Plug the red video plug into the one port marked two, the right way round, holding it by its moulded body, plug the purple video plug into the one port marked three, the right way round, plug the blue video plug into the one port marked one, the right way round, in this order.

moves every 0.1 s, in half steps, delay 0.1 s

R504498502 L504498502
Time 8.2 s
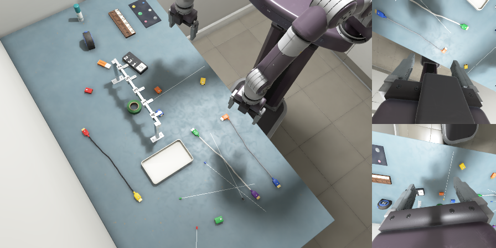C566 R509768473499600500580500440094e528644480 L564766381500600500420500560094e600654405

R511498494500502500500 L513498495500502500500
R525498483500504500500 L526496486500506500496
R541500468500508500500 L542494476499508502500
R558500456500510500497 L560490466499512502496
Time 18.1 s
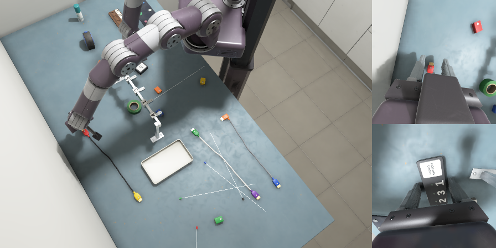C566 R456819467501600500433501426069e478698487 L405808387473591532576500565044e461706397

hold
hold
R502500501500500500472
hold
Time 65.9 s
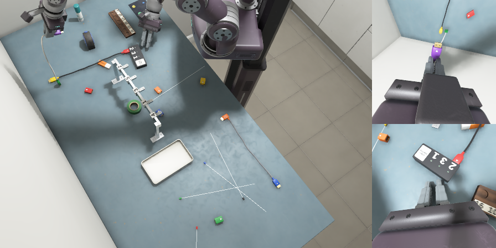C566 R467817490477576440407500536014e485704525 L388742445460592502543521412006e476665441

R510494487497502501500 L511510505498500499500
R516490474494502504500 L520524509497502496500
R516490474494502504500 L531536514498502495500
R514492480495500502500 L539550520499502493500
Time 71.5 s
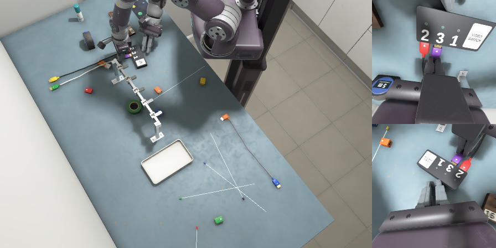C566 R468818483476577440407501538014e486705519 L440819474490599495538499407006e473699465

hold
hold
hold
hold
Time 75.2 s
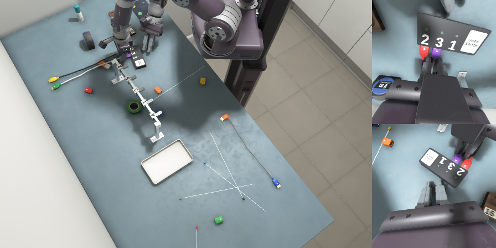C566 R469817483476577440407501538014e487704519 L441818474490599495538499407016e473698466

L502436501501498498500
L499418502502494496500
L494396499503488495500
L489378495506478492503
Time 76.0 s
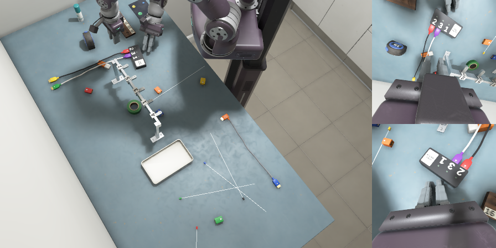C566 R469817483476576440407501538014e487704519 L439778468497600500567502425019e481667457

L508472422502432496500
L511486419499434497503
L512490417498434499500
L509492418498434499500
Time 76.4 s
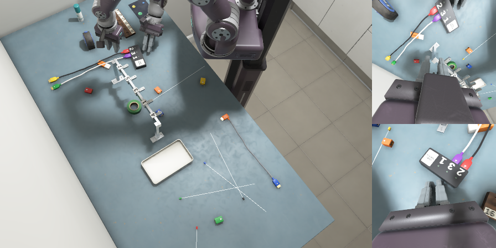C566 R469817483476577440407501538014e487704519 L441773451500600501594501467022e484661446

L510492417498432499500
L512492417498434499500
L514492418498434499500
L517494420498434499503
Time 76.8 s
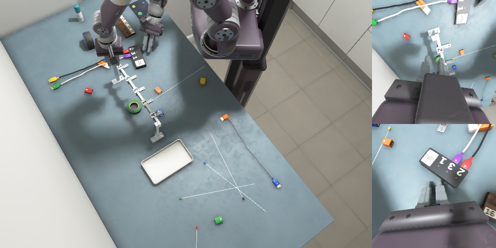C566 R469817483476577440407501538014e487704519 L443771433500600501599500517022e485659436

L525494419498432499500
L533496420498432499500
L542500425498434499500
L552502427498432499500
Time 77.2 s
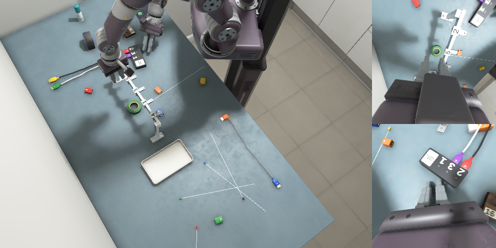C566 R469817483476577440407501538014e487704519 L448770415500600501577500563025e489658426

L563504430498434499500
L574508431498434499503
L580510433498434499500
L582508432498432499500
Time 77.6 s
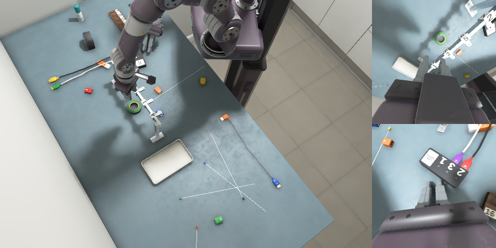C566 R469817483476577440407501538014e487704519 L462772400499600500537500593028e495656417

L584510433499432497500
L584510433499434497500
L584510433498432499500
L583510435498432499503
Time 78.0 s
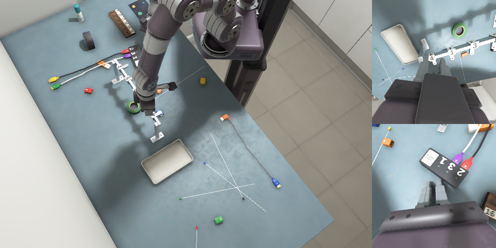C566 R469817483476577440407501538014e487704519 L480774385499600501487499599028e503655407

L584508433499432497500
L584510433499432497503
L592512435498434499500
L602512437498436499500
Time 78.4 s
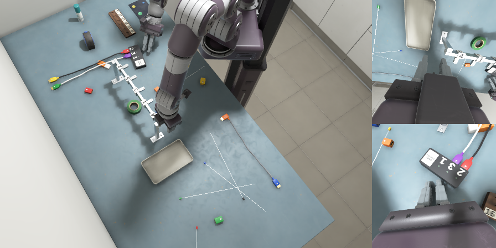C566 R469817483476577440407501538014e487704519 L498777370499600501439499579032e513657396

L614512445497440496500
L623514454497444496503
L628516462499450497500
L629516470499456497500
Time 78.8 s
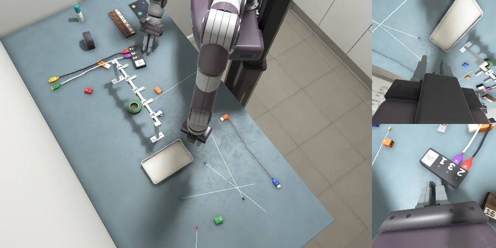C566 R469817483476577440407500538014e487704519 L526781357499600501409499542035e532660386

L633516471499458497500
L631516475499460497503
L632516473499460497500
L630516472499460497500
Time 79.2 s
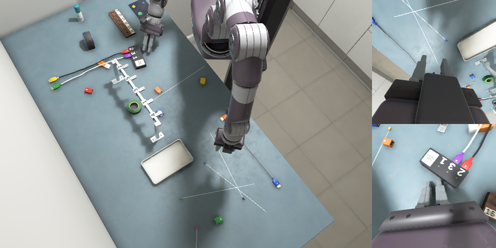C566 R469817483476577440407500538014e487704519 L551784351499600500401498515038e546664382

L630518472499460497500
L630518472499460497503
L628522471499460497500
L624530471500458496500
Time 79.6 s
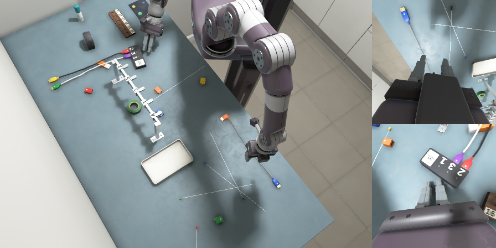C566 R469817483476577440407500538014e487704519 L580788344498600500401498485041e564671379

L599546471500460496500
L572560474499464497500
L543564478499470497500
L521560483499478497503
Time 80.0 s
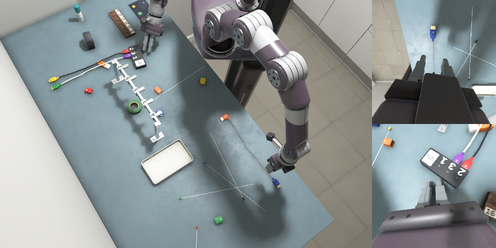C566 R469817483476577440407500538014e487704519 L600801338499600501410499455041e578690375

L510548487497484496500
L506534492496488498500
L504516497498494499500
hold
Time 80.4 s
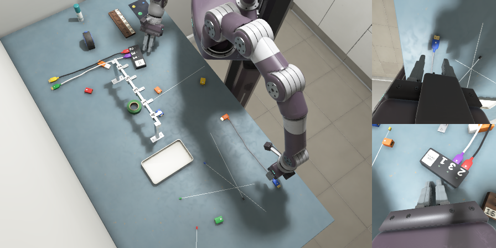C566 R469817483476577440407500538014e487704519 L601809335499600500415500448044e580697374

hold
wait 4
L496500503
hold
hold
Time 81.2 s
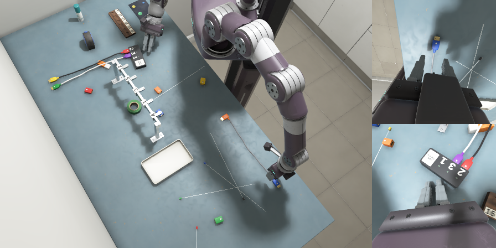C566 R469817483476577440407500538014e487704519 L601809335500600500415500448044e580698373

hold
L499504502500500500497
L499512502
L499520502500498500500
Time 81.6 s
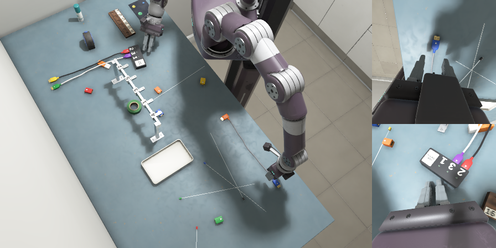C566 R469817483476577440407500538014e487704519 L601811335500600500415500448041e579698373

L501526503498498499496
L501526503
L498522504
L499514502500500500500
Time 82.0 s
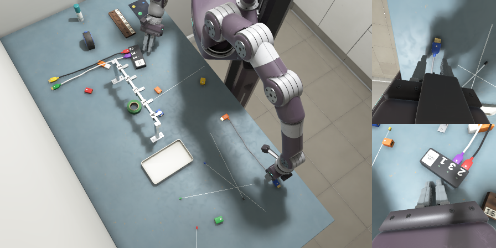C566 R469817483476577440407500538014e487704519 L601816336500600500415500447037e580703373

L499510502
hold
hold
hold
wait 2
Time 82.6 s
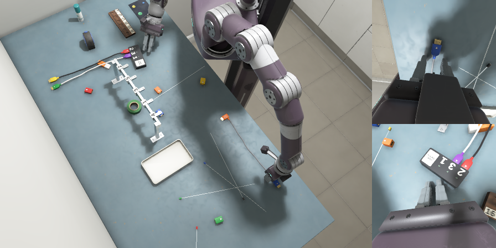C566 R469817483476577440407500538014e487704519 L601818335500600500415500447037e580706373

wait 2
L499500502500500500484
L501502503
L502502501
L502504501
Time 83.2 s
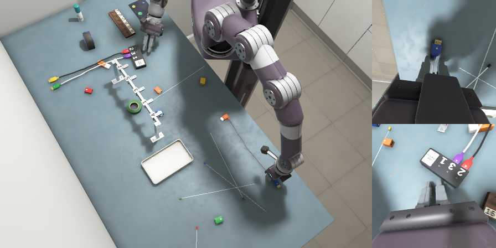C566 R469817483476577440407500538014e487704519 L601819336500600500415500447021e580706373

L499504502
L499502502
L499502502
L499504502
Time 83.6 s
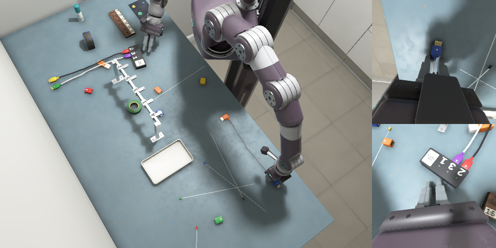C566 R469817483476577440407500538014e487704519 L602820335500600500415500447021e580708372

L499504502
L499498502
hold
hold
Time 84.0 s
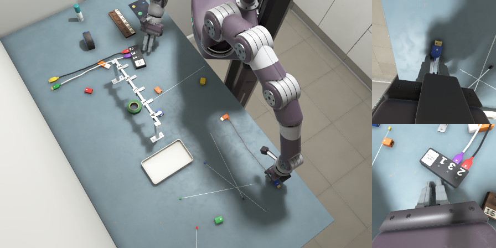C566 R469817483476577440407500538014e487704519 L601820335500600500415500447021e580708372

hold
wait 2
L499498502500502500500
L498496504500502500478
hold
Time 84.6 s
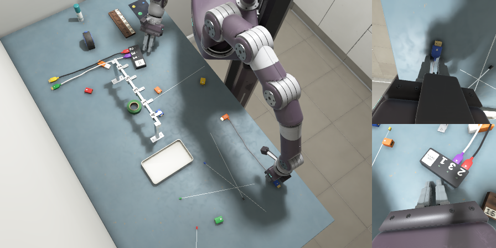C566 R469817483476577440407500538014e487704519 L602820335500600500415500448021e580708372

hold
hold
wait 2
L498484504
L497466505
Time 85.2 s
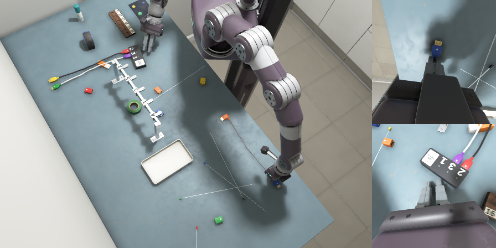C566 R469817483476577440407500538014e487704519 L601820336500600500415500448006e580707372

L496448509
L492432512
L485418524
L477410536
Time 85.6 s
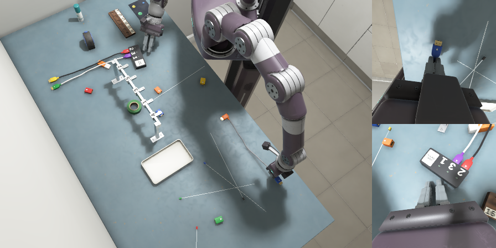C566 R469817483476577440407500538014e487704519 L601809337500600499415500448006e579696374

L470408546
L465412552
L460414557
L460416558
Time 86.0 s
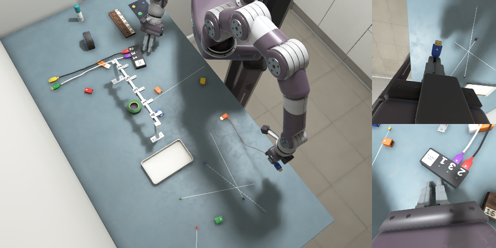C566 R469817483476577440407500538014e487704519 L595790346501600499415500448006e575675381

L460418557502498501500
L460418557
L460416557
L461418555
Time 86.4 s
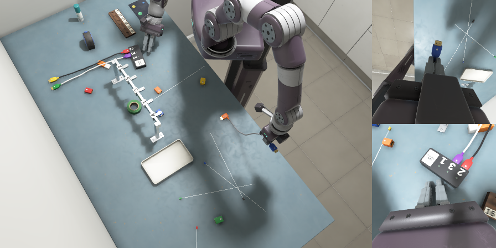C566 R469817483476577440407500538014e487704519 L586772358501600499415500447006e566657394

L466428548
L472442540
L479456530
L487470523
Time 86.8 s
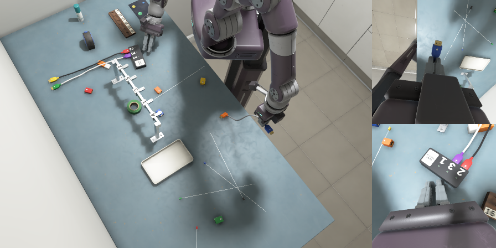C566 R469817483476577440407500538014e487704519 L578755370501600499415500447006e556643410

L494482513
hold
hold
hold
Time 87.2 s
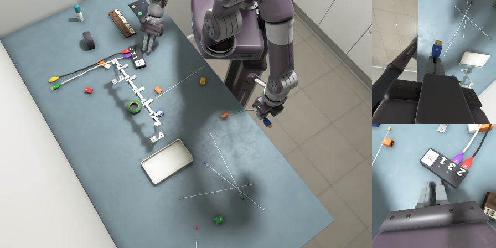C566 R469817483476577440407500538014e487704519 L577752372500600500415500447006e555642412

hold
hold
L494488504
L489478506
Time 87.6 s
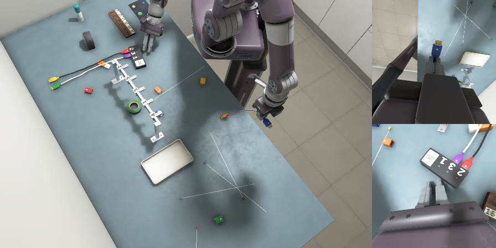C566 R469817483476577440407500538014e487704519 L577752372500600500415500447006e555642412

L479470503499504502500
L470464497497508501500
L460460490496512500500
L450456483495516502500
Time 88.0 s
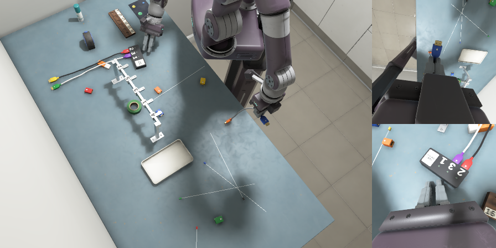C566 R469817483476577440407500538014e487704519 L571745371501600498413500451006e550638418

L438452476493520501500
L428450469490524502500
L415448460488528501500
L406450456488532501500
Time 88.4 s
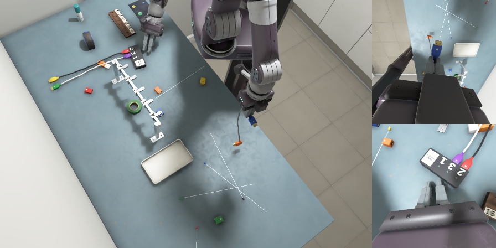C566 R469817483476577440407500538014e487704519 L559736366500600493407498463006e545636423

L397458447488538503500
L391466440486544502500
L386474438484546501500
L384480442484548501500
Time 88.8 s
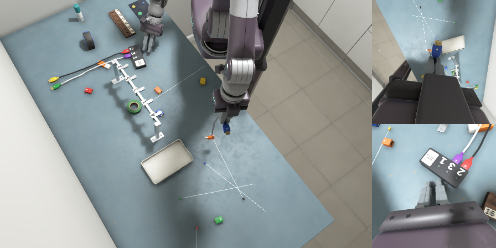C566 R469817483476577440407500538014e487704519 L536727355498599484400497491006e540635423

L379486446485552500500
L377488452486554498500
L377492460487554499500
L379494470487556499500
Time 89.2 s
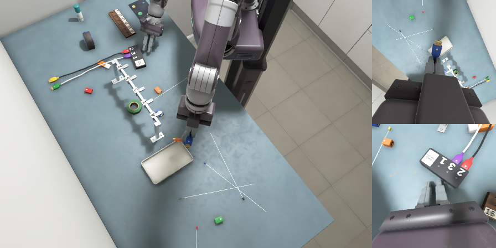C566 R469817483476577440407500538014e487704519 L510723342493597476404500529006e533637415

L381496485487558499500
L383498496488558497500
L384500508486560496500
L390500519489560495500
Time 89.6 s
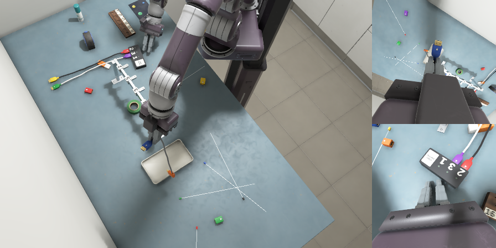C566 R469817483476577440407500538014e487704519 L483723338485595473425507566006e524641409

L395500531489558495500
L395500541489560495500
L400502553490560493500
L402502563490560493500
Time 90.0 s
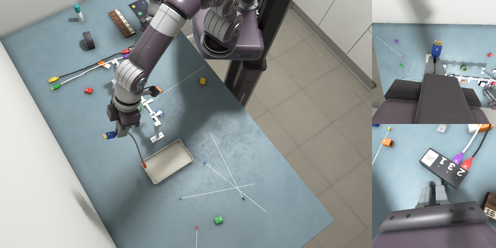C566 R469817483476577440407500538014e487704519 L459724344478594474462517591006e514644408

L404504572491560496500
L407504580491560496500
L409504586490560498500
L411506591490558498500
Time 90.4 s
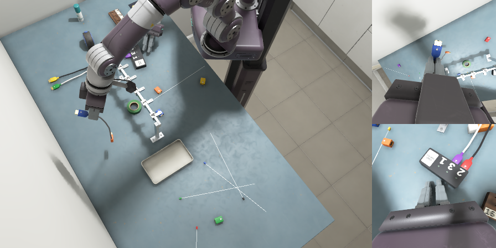C566 R469817483476577440407500538014e487704519 L437725359473594478507525597006e505647411

L412504594489556499500
L414506599489556499500
L419506603488556501500
L422506605489556504500
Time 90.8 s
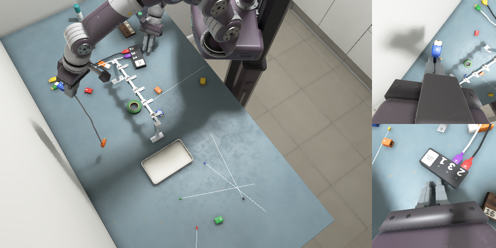C566 R469817483476577440407500538014e487704519 L418726380467593483547532583006e496650417

L427508605488556503500
L434510604486554502500
L440510600486554502500
L445510594485556504500
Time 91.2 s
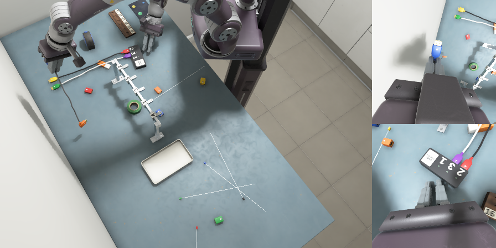C566 R469817483476577440407500538014e487704519 L401729402461591489575539553006e488655425

L451510587483556503500
L458512582481556502500
L466514573479556501500
L474514561480556500500
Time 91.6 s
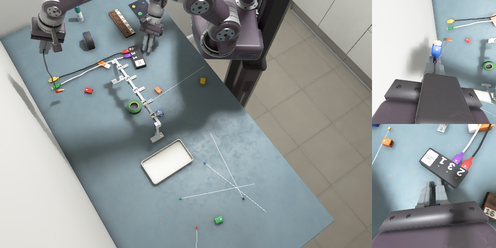C566 R469817483476577440407500538014e487704519 L390731422457590495589544512006e481660432

L483514551478558499500
L491514542477556498500
L501514531477554498500
L508514521478554496500
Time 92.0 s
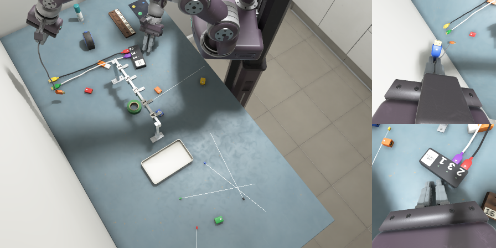C566 R469817483476577440407500538014e487704519 L385735433457590498585540466006e477664436

L511514514478552494500
L513514510480546495500
L515512507485540495500
L514508502486536496500
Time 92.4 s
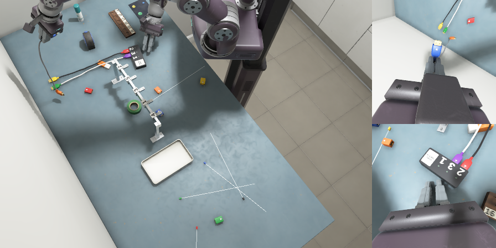C566 R469817483476577440407500538014e487704519 L387739437460592500565528430006e477665438

L514506498489528495500
L514506498489522495500
L512506497493518497500
L510502498495512497500
